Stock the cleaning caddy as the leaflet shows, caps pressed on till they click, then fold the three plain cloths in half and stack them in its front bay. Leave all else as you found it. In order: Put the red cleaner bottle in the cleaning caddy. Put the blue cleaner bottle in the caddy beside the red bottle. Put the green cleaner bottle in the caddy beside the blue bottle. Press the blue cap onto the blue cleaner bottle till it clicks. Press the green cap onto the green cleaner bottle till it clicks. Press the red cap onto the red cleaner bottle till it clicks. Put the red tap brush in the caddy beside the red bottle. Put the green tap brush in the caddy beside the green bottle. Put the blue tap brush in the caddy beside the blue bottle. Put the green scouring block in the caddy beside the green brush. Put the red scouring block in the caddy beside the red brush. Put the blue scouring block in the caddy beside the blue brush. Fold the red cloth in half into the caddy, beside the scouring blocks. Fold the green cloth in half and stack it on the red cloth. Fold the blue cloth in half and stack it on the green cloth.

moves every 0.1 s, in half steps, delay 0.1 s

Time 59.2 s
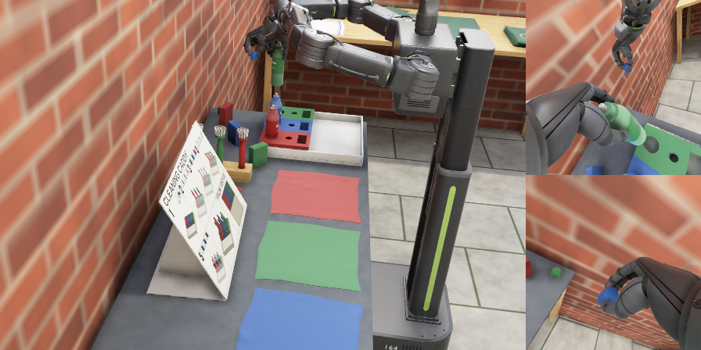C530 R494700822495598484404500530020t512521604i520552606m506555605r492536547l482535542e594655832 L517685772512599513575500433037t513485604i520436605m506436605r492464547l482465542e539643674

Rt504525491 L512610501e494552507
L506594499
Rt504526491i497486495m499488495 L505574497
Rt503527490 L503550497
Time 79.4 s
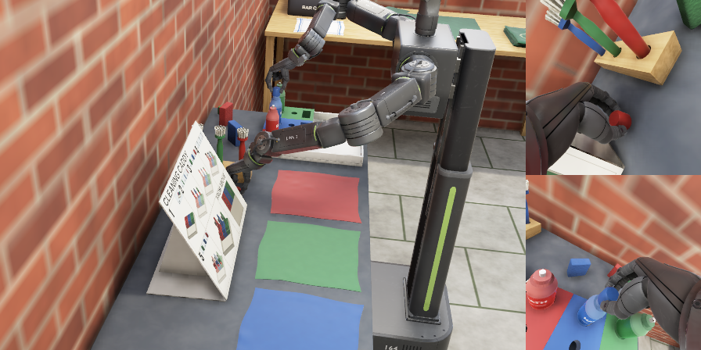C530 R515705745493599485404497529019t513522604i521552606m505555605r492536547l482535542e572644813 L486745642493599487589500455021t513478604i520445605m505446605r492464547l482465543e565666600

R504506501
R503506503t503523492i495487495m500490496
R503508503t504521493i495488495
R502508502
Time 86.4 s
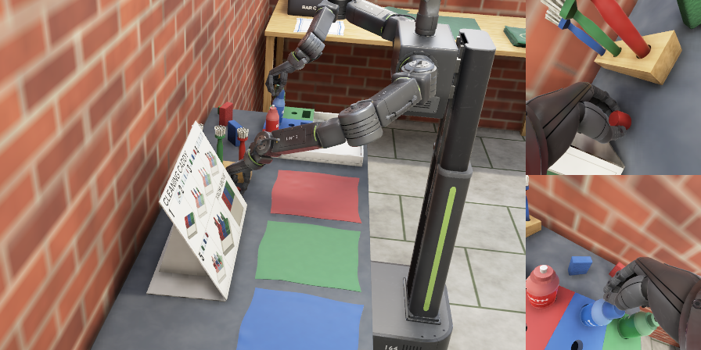C530 R515708745493599485404497529000t515535604i520544606m505552605r492534556l482533550e571646813 L486745642493599488589500455020t512478604i520445605m504446605r492464547l482465543e565666600

Rt502524487i496486493m499486494r500500497l500500498
R502500502t503533479i494481490m499482491
Rt504530481m499487493l501500498
Rt504526482r500500498l501500498
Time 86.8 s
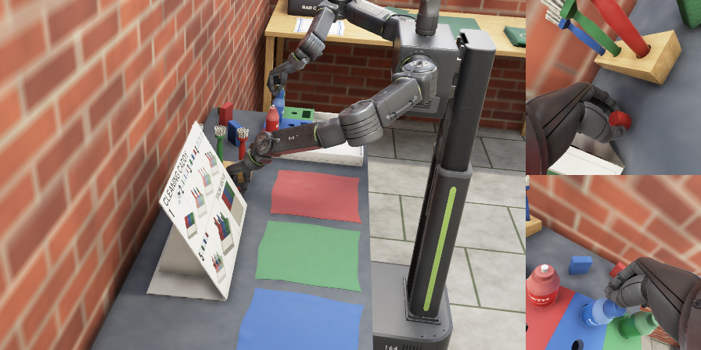C530 R515708745493599485404497529000t513541602i517545606m504544602r492534553l482533549e571646813 L486745642493599488589500455020t512478604i520445605m504446605r492464547l482465543e565666600

Rt504525482i496483491m500490494r500500498
Ri495484492m499490495r500500498l500500498
Rr500500498l500500498
Rt505518487r500500498
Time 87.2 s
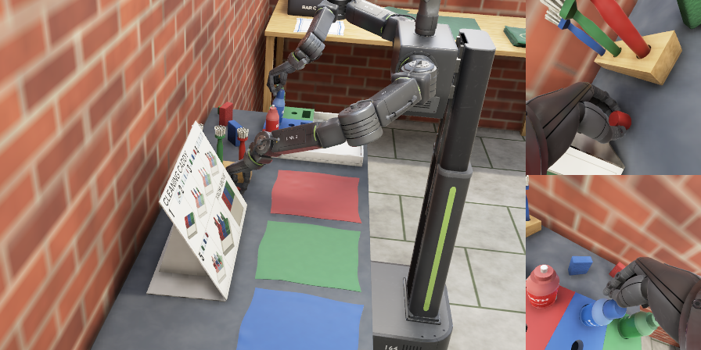C530 R515708745493599485404497529000t512548599i519539604m502543602r492534551l483533546e571646813 L486745642494599488589500455020t512478604i520445605m504446605r492464547l482465543e565666600

Rt505509494r500500498l500500498 Lt503478493
Rr500501498
Rt505509495l500501499
Rt505506497i498493496m502493496
Rt502488506i502507502m503504500r500500502l500500501
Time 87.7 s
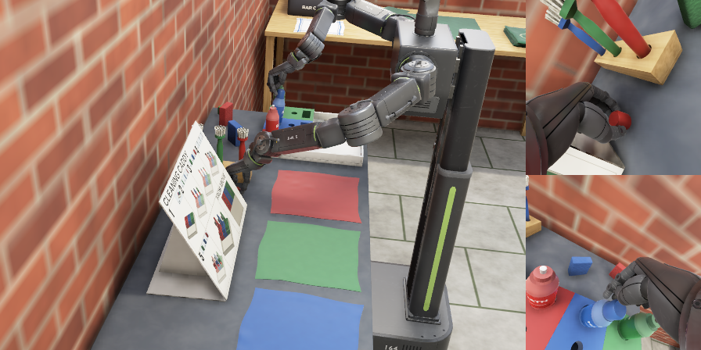C530 R515708745492599485404497529000t511555594i518535602m502542602r492534548l482533544e571646813 L486745642494599488589500455020t512478605i520445605m504446605r492464547l482465543e565666600

Rt500469510i503525503m503520503r500499503l500499504
Rt498457510i505532502m503526503r500499507
Rt498458510i503525501m501522503
Rt499464506i500517500m501513501r500501503
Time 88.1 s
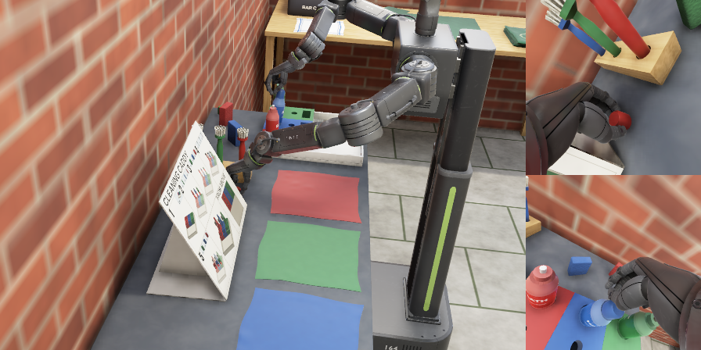C530 R515707745492598484404497529013t514535602i522559605m504561605r492533553l482533547e571646813 L486745642493599487589500455020t512478605i520445605m504446605r492464547l482465543e565666600

Rt498476500r500501501l500500501
Rt500491499m501502500l500500501
Rt500499500l500500502
Rt501504500
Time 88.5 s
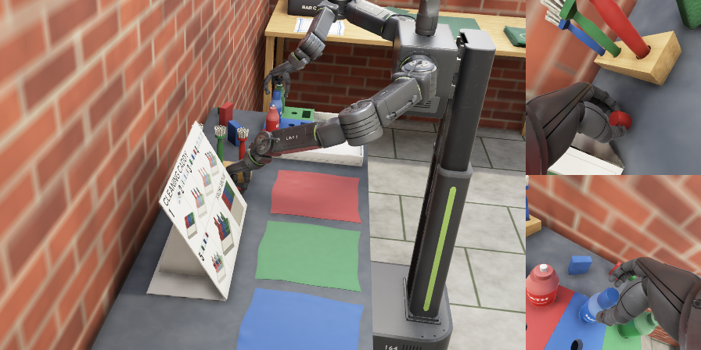C530 R515708745493599485404497529051t511506604i521569605m505569605r492534555l482533549e571646813 L486745642493599487589500455020t512478605i520445605m504446605r492464547l482465543e565666600

Rt501504500i499500500
hold
hold
hold
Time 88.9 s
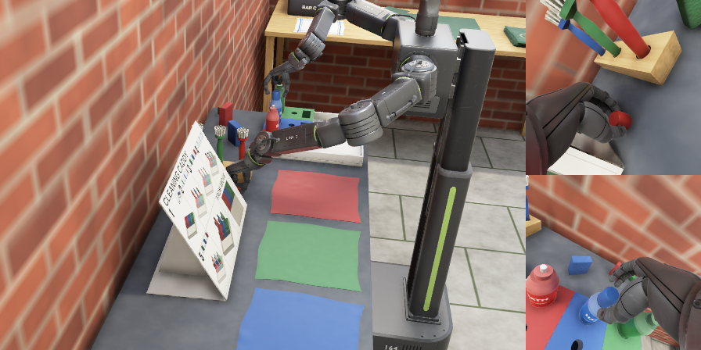C530 R515708745493599485404497529047t512510604i520569605m505569605r492534555l482533550e571646813 L486745642493599487589500454020t512478605i520445605m504446605r492464547l482465543e565666600

hold
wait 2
R502484500
R502468502
R502446502e510468502
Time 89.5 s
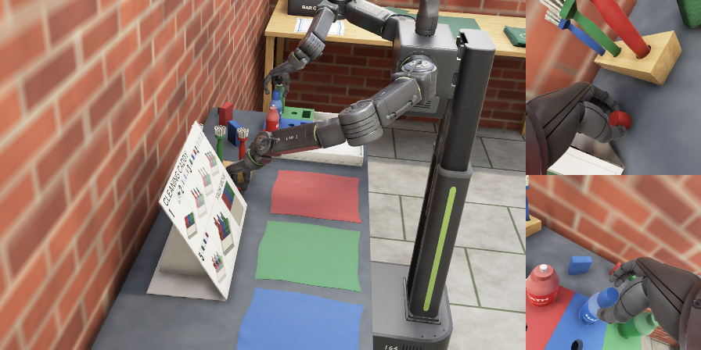C530 R515708745493599485404497529047t512510604i520569605m505569605r492534555l482533550e571646813 L486745642493599487589500455020t512478605i520445605m504446605r492464547l482465543e565666600

R499434506e515448499
R491434514500506500500e513446495
R478446526500514500500e511458496
R465466538498522500500e506480499
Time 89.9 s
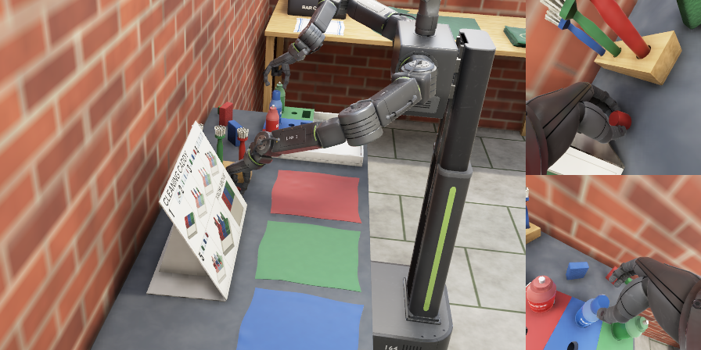C530 R515699746492599485404497529047t512510604i520569605m505569605r492534555l482533550e573639813 L486745642493599487589500455020t512478605i520445605m504446605r492464547l482465543e565666600

R455482548498526500500e500492498
R450496555498528500500e498486491
R447500558498530502500e496484489
R446502560498530502500e493490486
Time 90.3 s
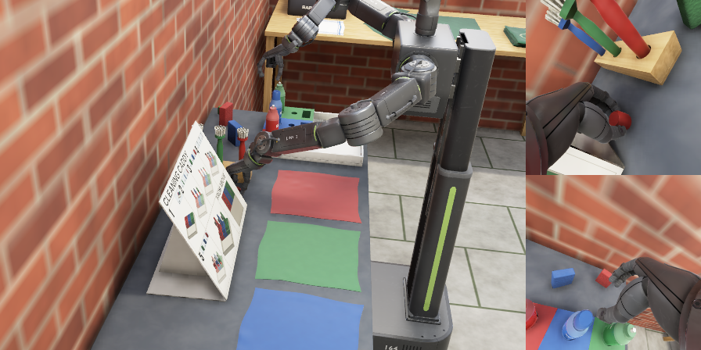C530 R508695752491598485409498541047t512510604i520569605m505569605r492534555l482533550e574636813 L486745642493599487589500455020t512478605i520445605m504446605r492464547l482465543e565666600

R446502560498532502500
R444502560500532502500
R444504560500532502500
R445504558500530502500
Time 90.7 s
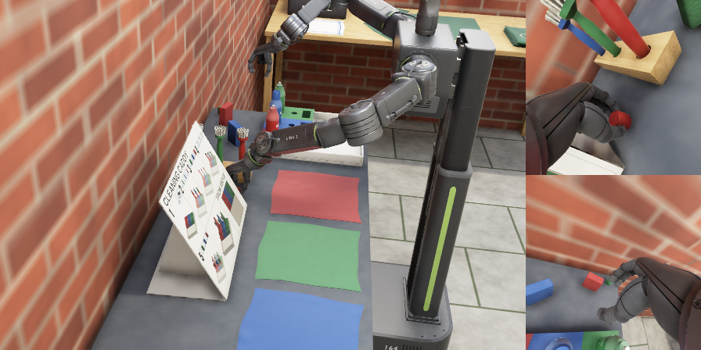C530 R499695761488598485417499556047t512510604i520569605m505569605r492534555l482533550e573635811 L486745642493599487589500455020t512478605i520445605m504446605r492464547l482465543e565666600

R447504558498530502500
R447502558498530502500
R447504558500532500500
R446504560500532500500
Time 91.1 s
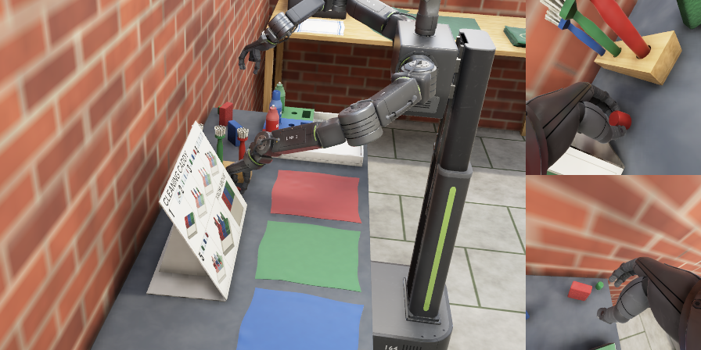C530 R490696770486598486427499569047t512510604i520569605m505569605r492534555l482533550e570637809 L486745642493599487589500455020t512478605i520445605m504446605r492464547l482465543e565666600

R447504558500532500500
R449508557500530502500
R452512553498530502500
R455522548500528502500
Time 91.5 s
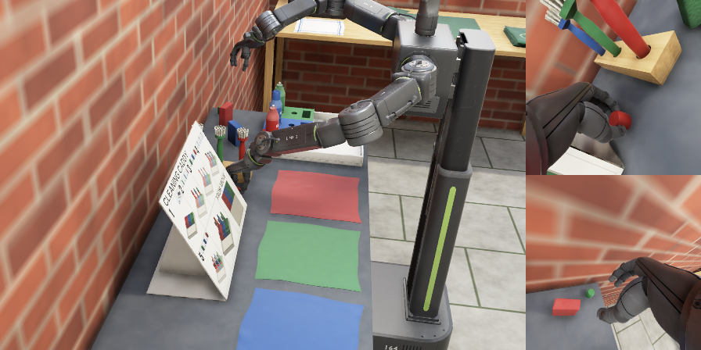C530 R481697779484598488440500580047t512510604i520569605m505569605r492534555l482533550e566640805 L486745642493599487589500455020t512478605i520445605m504446605r492464547l482465543e565666600

R458530542500526502500
R464546535500518502500
R467560530
R475572523
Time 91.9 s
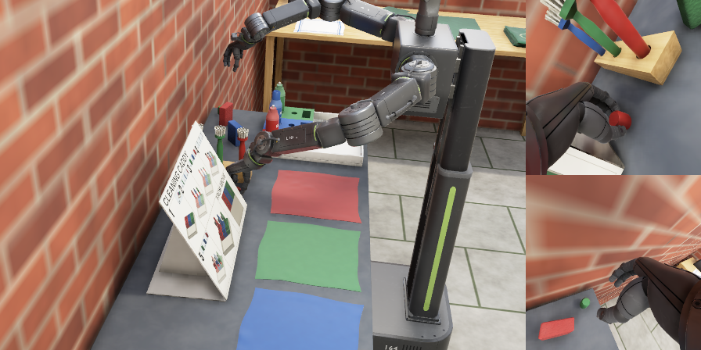C530 R473701786483598490452501588047t512510604i520569605m505569605r492534555l482533550e562644800 L486745642493599487589500455020t512478605i520445605m504446605r492464547l482465543e565666600

R482578519 Lt501478492m501510496
R485582511
R488584508
R488584508
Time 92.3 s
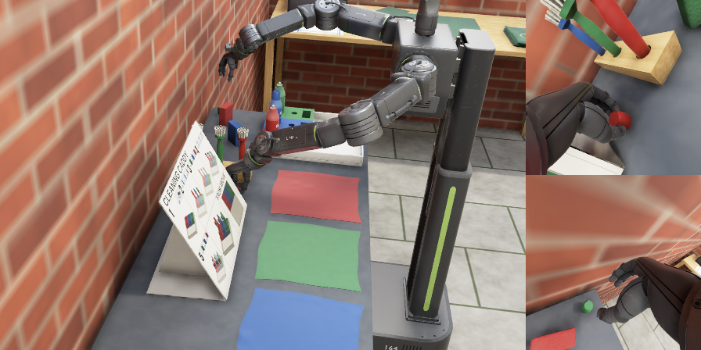C530 R469713789482598490453501588047t512510604i520569605m505569605r492534555l482533550e559652797 L486745642493599487589500455020t512478604i520445605m506445605r492464547l482465543e565666600

R490582508
R490578508
R492570507
R494556507
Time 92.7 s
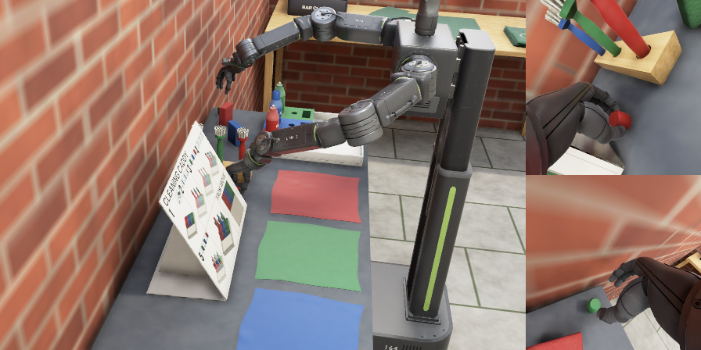C530 R467726790482598490453501588047t512510604i520569605m505569605r492534555l482533550e557661793 L486745642493599487589500455020t512478604i520445605m506445605r492464547l482465543e565666600

R497542503 Lt503479493m499509496
R499526504
hold
hold
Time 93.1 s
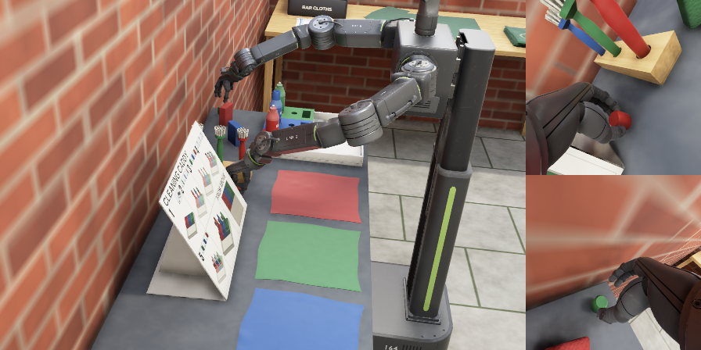C530 R466734791482598490453501588047t512510604i520569605m505569605r492534555l482533550e556667789 L486745642493599487589500455021t512478604i520445605m506445605r492464547l482465543e565666600

hold
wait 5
R506498501
hold
hold
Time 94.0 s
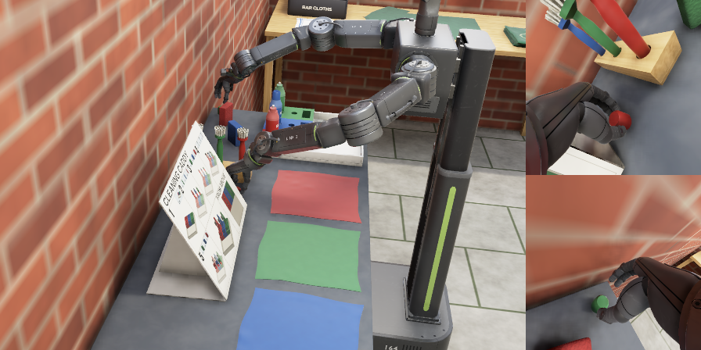C530 R465735791482598490453500588047t512510604i520569605m505569605r492534555l482533550e556667789 L486745642493599487589500455021t513478604i520445605m505445605r492464547l482465543e565666600

R504498501
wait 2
R504504501
R504510501
R504520501
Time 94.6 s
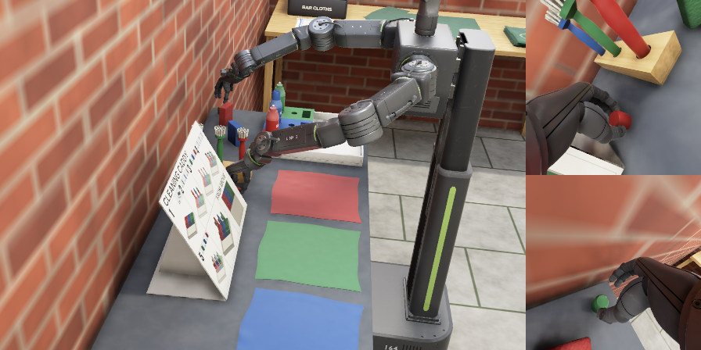C530 R466735791482598490453500588047t512510604i520569605m505569605r492534555l482533550e556667789 L486745642493599487589500455021t513478604i520445605m505445605r492464547l482465543e565666600

R503526503
R503530503
R504532501
R504530501
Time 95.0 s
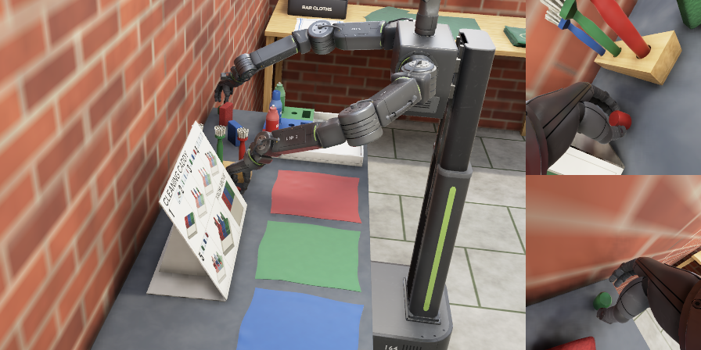C530 R465739791482598490453500588047t512510604i520569605m505569605r492534555l482533550e556670787 L486745642493599487589500455021t513478604i520445605m505445605r492464547l482465543e565666600

R504528501
R506522501
R504516501
hold
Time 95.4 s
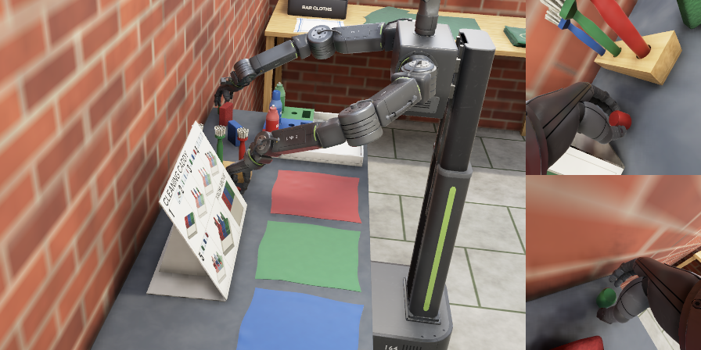C530 R465744791482598490453500588047t512510604i520569605m505569605r492534555l482533550e556673785 L486745642493599487589500455021t513478604i520445605m505445605r492464547l482465543e565666600

R504504501
hold
hold
Rt500503500i500497500m500497500
Rt500505500i500495500m500495500
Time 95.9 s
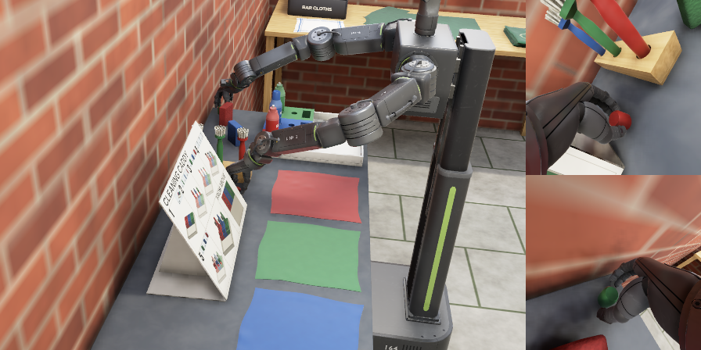C530 R465745791482598490453500588046t512510604i520569605m505569605r492534555l482533550e556675784 L486745642493599487589500455021t513478604i520445605m505445605r492464547l482465543e565666600

Ri500495500m500495500
Rt500504500i500495500m500495500
Rt500504500i500496500m500495500
Rt500504500i500496500m500495500
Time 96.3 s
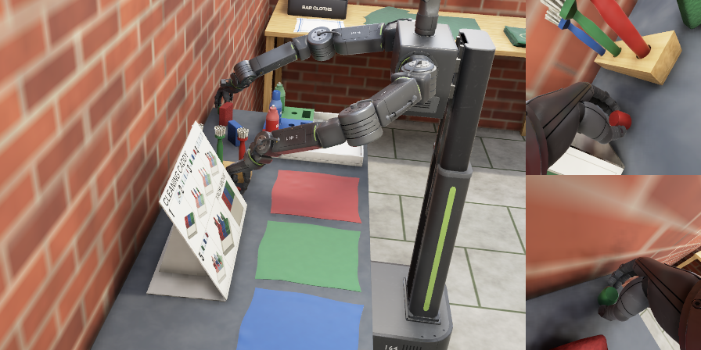C530 R465745791482598490453500588036t513515604i520563605m505563605r492534555l482533550e556675784 L486745642493599487589500455021t513478604i520445605m505445605r492464547l482465543e565666600

Rt500504500i500496500m500495500
Rt500504500i500496500m500495500
Rt500504500i500496500m500495500
Rt500504500i500496500m500495500
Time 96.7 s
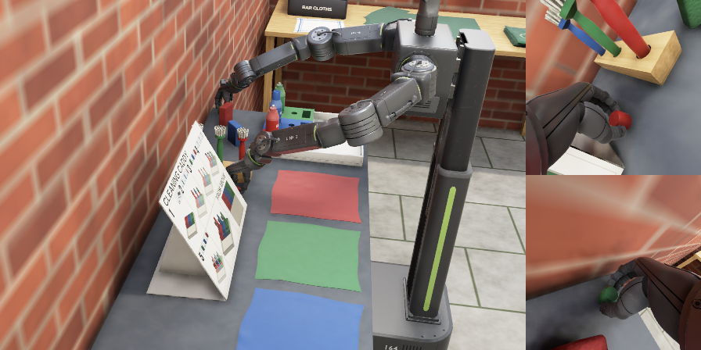C530 R465745791482598490453500588026t513519605i520558605m505557605r492534555l482533550e556675784 L486745642493599487589500455021t513478604i520445605m505445605r492464547l482465543e565666600

Rt500499500i500496501m500500499
Ri500496501
Ri500495500m500500499
Ri500493499
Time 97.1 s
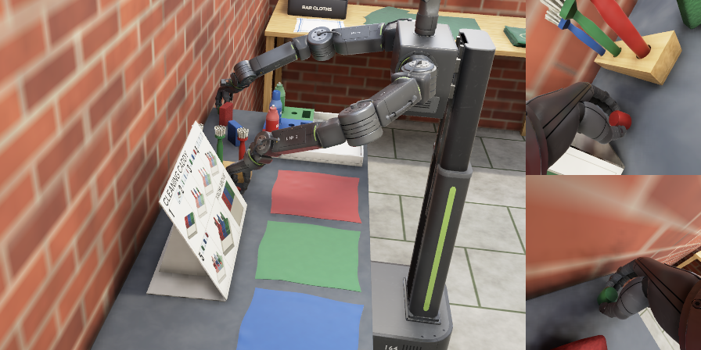C530 R465745791482598490453500588025t513518605i520554606m505556605r492534555l482533550e556675784 L486745642493599487589500455021t513478604i520445605m505445605r492464547l482465543e565666600

Rt501511498i499495498m500497499 Lt503478493
Rt502519496i499494498m500494498r500500497l501500498
Rt501516496i499496498m500495498
Rt502515496i499492497m499495498
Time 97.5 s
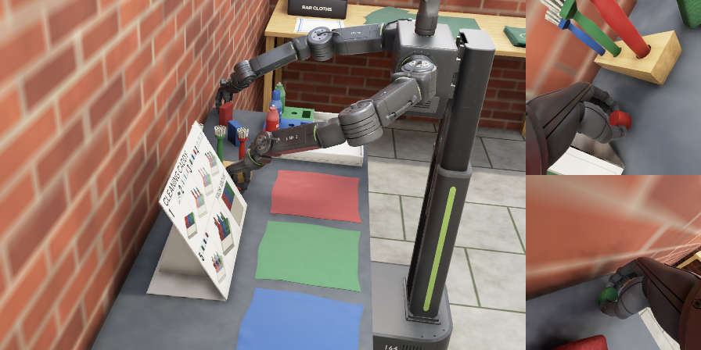C530 R465745791482598490453500588021t513521604i520553606m506555604r492534554l482533549e556675784 L486745642493599487589500455021t513478604i520445605m505446605r492464547l482465543e565666600

Rt502516496i498490497m499493498r499500498l501500498
Rt502518495i498489496m499491497r499500498
Rr500500498l500500498
Rm500492497r500500498l500500498
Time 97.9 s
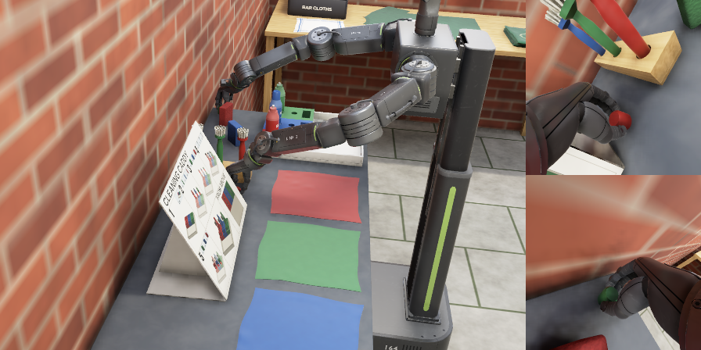C530 R465745791482598490453500588020t513521604i520553605m505555604r491534551l483533547e556675784 L486745642493599487589500455021t513478604i520445605m505446605r492464547l482465543e565666600

Ri498490497r500500498
R506494501
R506482501t502519494r500501498l500501498
R506462501
R508438500
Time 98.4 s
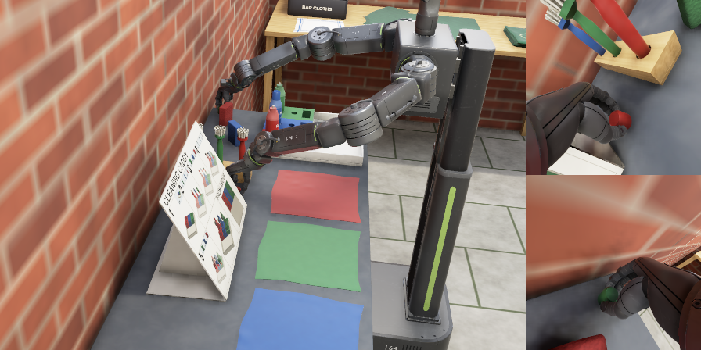C530 R465744791482598490453500588020t512521604i520553605m505555604r492534549l482533545e556674784 L486745642493599487589500455021t513478604i520445605m505446605r492464547l482465543e565666600

R510420500
R516408499500498500500t502520494i498488496m500492497r500501499l500501499
R523404499500496500500t502522493i498487496m500490497
R531404496500492500500t503525492i498486495m500489496
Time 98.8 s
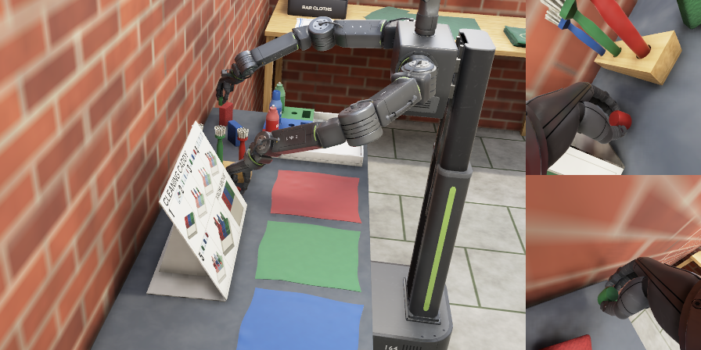C530 R466734791481598490453500588020t513521604i520553605m505555604r492535548l482534543e556666790 L486745642493599488589500455021t513478604i520445605m505446605r492464547l482465543e565666600

R538404494500490500500t503526491i497486495m500488495
R540404494500488500500
R542406493500488500500
R542406493500488500500
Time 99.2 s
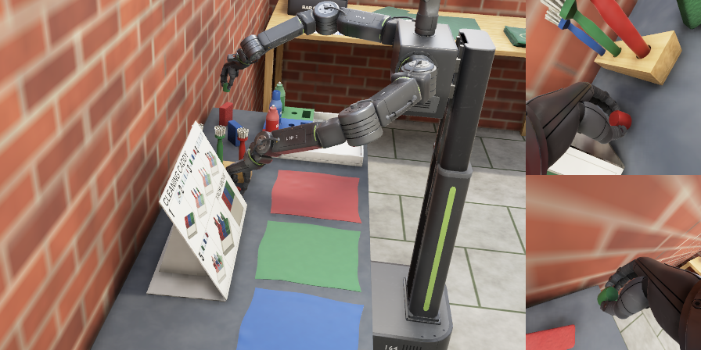C530 R471719790481598490449499586020t512521604i520553606m505555605r492536547l482535543e560654800 L486745642494599488589500455021t513478604i520445605m505446605r492464547l482465543e565666600

R542408493498488498500
R545408491498488498500
R549412490498486498500
R556422485500482500500
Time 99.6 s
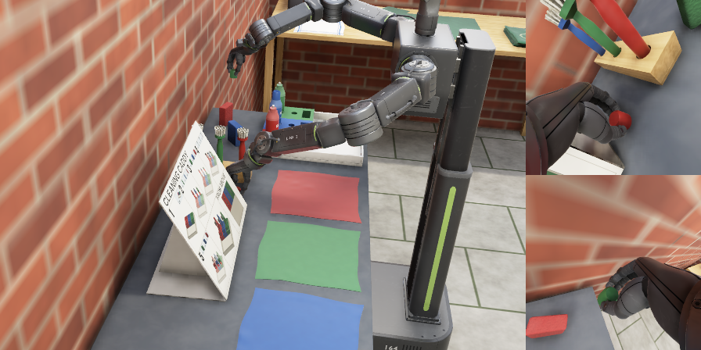C530 R477705789482598489444499583020t512521604i519553606m505554605r492536547l482535543e566645807 L486745642494599488589500455021t513478604i520445605m505446605r492464547l482465543e565666600

R563436481500480498500
R569454476500474498500
R573470473500470498500
R576484469500466498500
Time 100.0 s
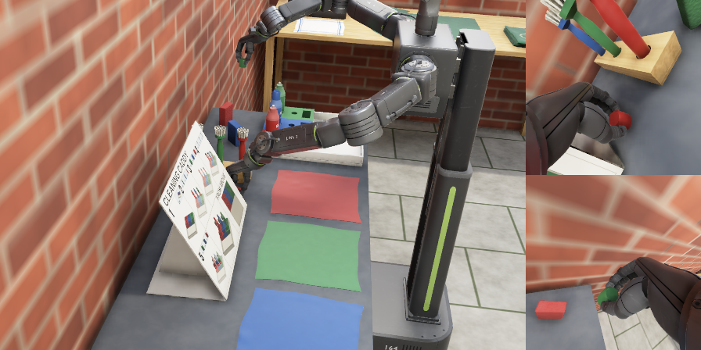C530 R486694786483598487436499577020t512521604i519553606m505554605r492536547l482535543e573639814 L486745642493599488589500455021t513478604i520445605m505446605r492464547l482465543e565666600

R580492468502466498500
R583498464502466498500
R586500463502466498500
R586504463500464498500e544498532
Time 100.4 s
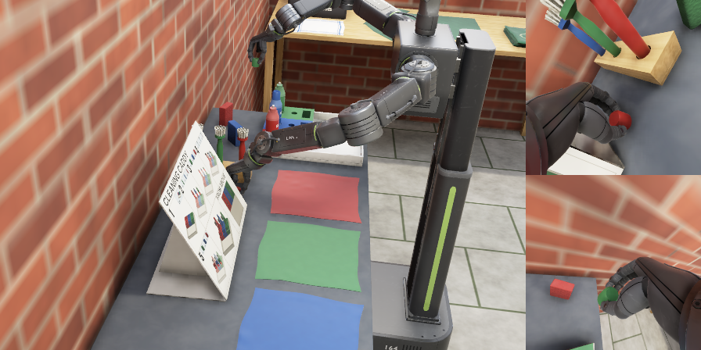C530 R498692781486598486423498564020t512521604i519553606m505554605r492536547l482535543e581638821 L486745642494599487589500455021t513478604i520445605m505446605r492464547l482465543e565666600

R586504463500464498500
R581506464501464496500
R576512467501466496500
R561528474500474498500
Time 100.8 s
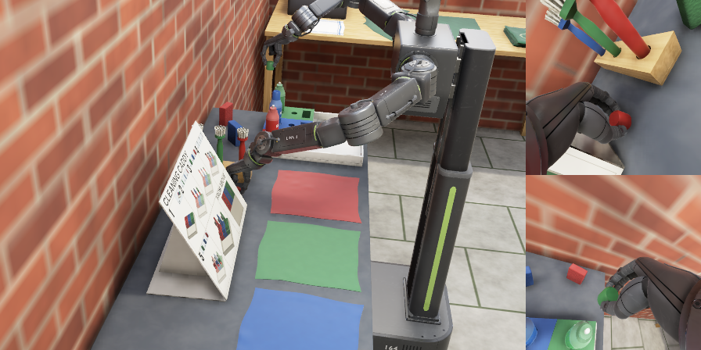C530 R511692775489598485413498548020t512521604i519553606m505554605r492536547l482535543e588638826 L486745642493599487589500454021t513478604i520445605m505446605r492464547l482465543e565666600

R543544482500484498500
R524550491t502523492i499488495m500490495
R513544497t502518495i499490497m500492497r499501499
R507530497498498500500
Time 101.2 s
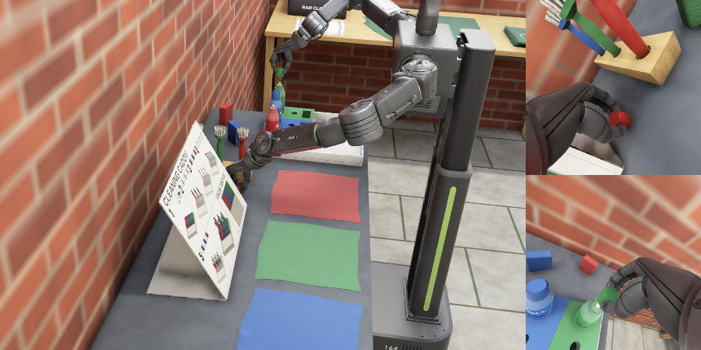C530 R519698772492598484408498538020t512521604i520553605m505554605r492536547l482535543e591641828 L486745642493599487589500455021t513478604i520445605m505446605r492464547l482465543e565666600

hold
Lt501478493m500509497
hold
hold
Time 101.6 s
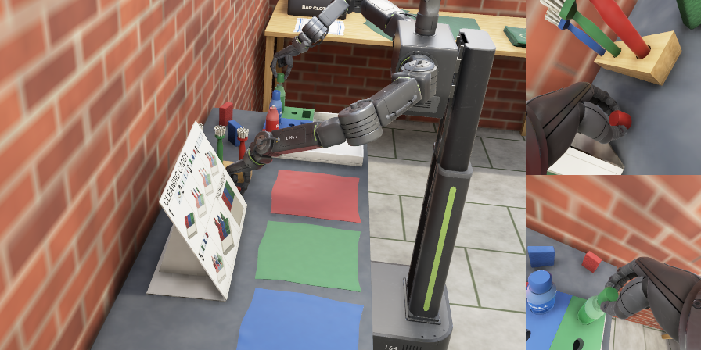C530 R519702771492598483407499538020t512521604i520553606m505555605r491536547l482535542e591643829 L486745642493599487589500454021t513478604i520445605m505446605r492464547l482465543e565666600

hold
hold
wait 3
R500500502502500498500
R498504502
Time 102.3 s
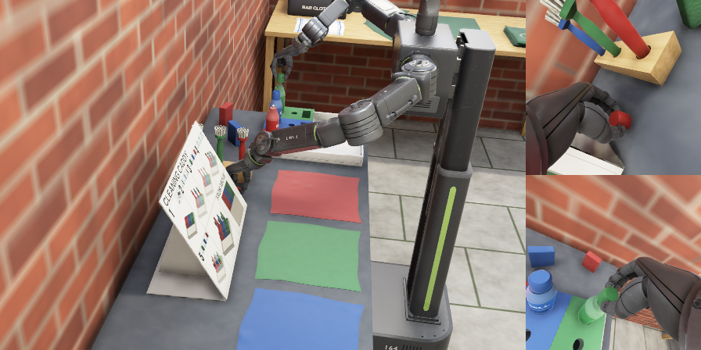C530 R519702771492598483407499538020t512521604i520553606m505555605r491536547l482535542e591643829 L486745642493599487589500455021t512478604i520445605m506445605r492464547l482465543e565666600

R496508501505500497500
R498510502
R500510500
R502510500
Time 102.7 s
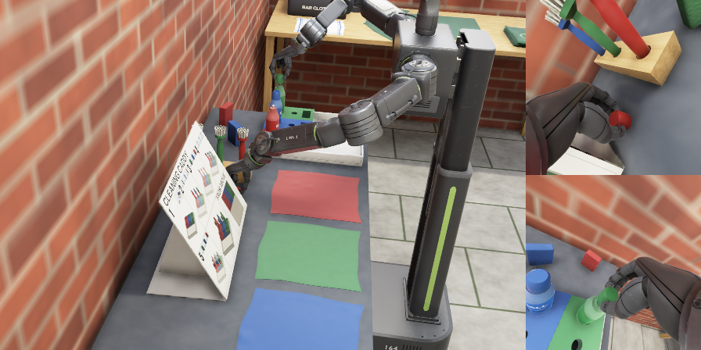C530 R518703772494599485407500538020t512521604i520553606m505555605r491536547l482535542e589642828 L486745642493599487589500455021t512478604i520445605m506445605r492464547l482465543e565666600

R504510501
R504510501
R502508500
R502508500
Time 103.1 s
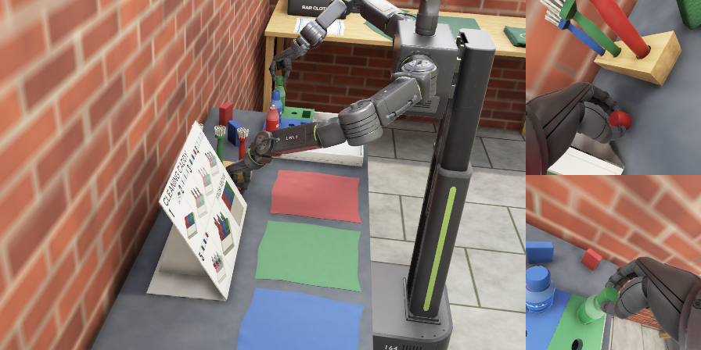C530 R518705772494599486407500538020t512521604i520553606m505555605r491536547l482535542e589643828 L486745642493599487589500455021t512478604i520445605m506445606r492464547l482465543e565666600

R502506500 Lt503478493m499510496
R502506500
R502506500
R502506500t503519494m500491496
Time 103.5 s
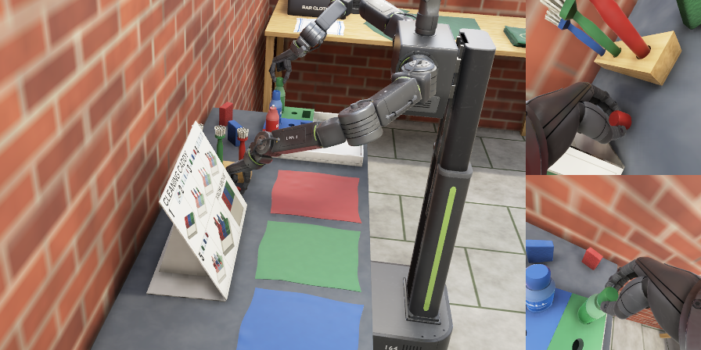C530 R518706772494599486407500538020t512521604i520553606m505555605r491536547l482535542e589644828 L486745642493599487589500455021t513478604i520445605m505445605r492464547l482465543e565666600

R502506500
R502508500
R502508500
R504508501
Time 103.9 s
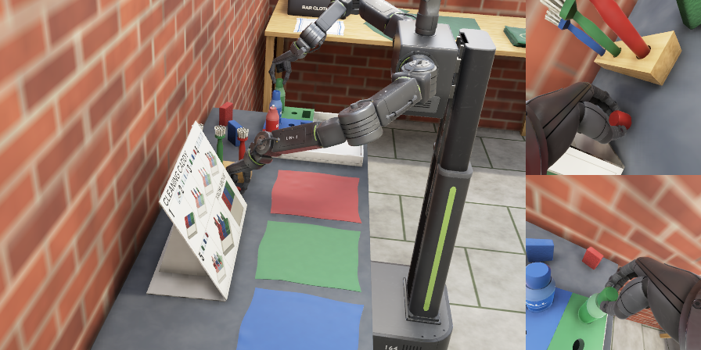C530 R518707772494599486407500538020t513521604i520553606m506554604r491536547l482535542e588644828 L486745642493599487589500455021t513478604i520445605m505445605r492464547l482465543e565666600

hold
hold
R502502500t502520494i498489496m499491496
Rt503523493i498488496m499490496
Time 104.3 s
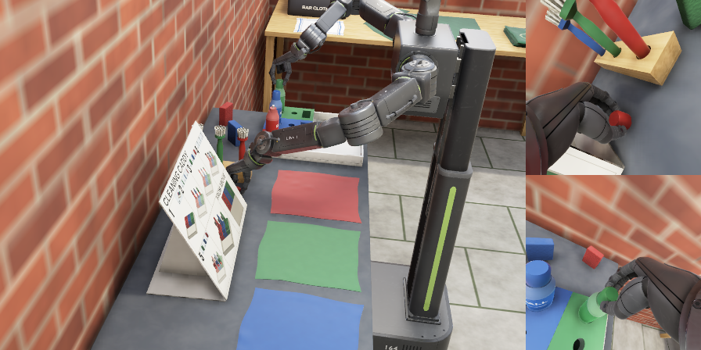C530 R519708772494599486407499538020t513521604i520553606m506554604r491536547l482535542e588645828 L486745642493599487589500455021t513478604i520445605m505445605r492464547l482465543e565666600

Rt503525491i498486495m499489495
Rt503526491m500488495
Ri497486495
R502504500t503528489i496485494m500487494
